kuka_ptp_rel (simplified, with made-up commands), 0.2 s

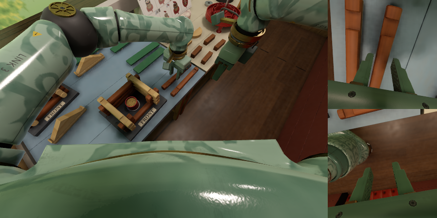R joints 98 51 -85 125 132 -116 63, 397 -200 1011, 0 0 -100, 76 -65 0, 36. L joints 95 -5 -108 64 120 -86 49, 503 -64 876, 0 0 -100, 71 70 0, 33. Torso joints 314. Base. Camera 133 -1 1325, 39 -1 -92, -3 -100 0

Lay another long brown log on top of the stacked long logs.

R: PTP_REL {A1 0.01, A2 -0.08, A3 -0.02, A4 -0.07, A5 0.00, A6 -0.01, A7 0.02}
L: PTP_REL {A1 -1.64, A2 -0.50, A3 -0.44, A4 -1.45, A5 -1.18, A6 0.95, A7 -0.41}
